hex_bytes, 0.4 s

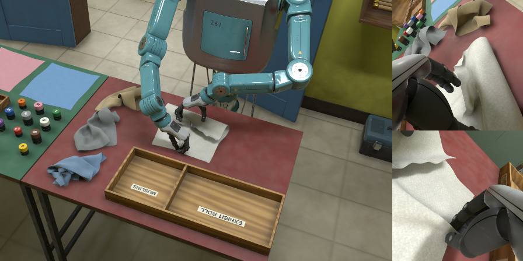R 6 1250 1157, 0 100 0, 93 0 -36, 0, tips 16 42 122, 21 57 125, 4 56 124. L 56 1203 1279, 4 100 0, 99 -4 -12, 74, tips 15 -3 124, 21 -92 126, 4 -92 125. Base. Camera 2025, 4 70 71, 100 -6 0

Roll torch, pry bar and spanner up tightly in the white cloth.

800800800800800800FFF8008008008008008008008008007FE8078258547D7A5F1097FF8528018017AF8027FF7B3801800800800
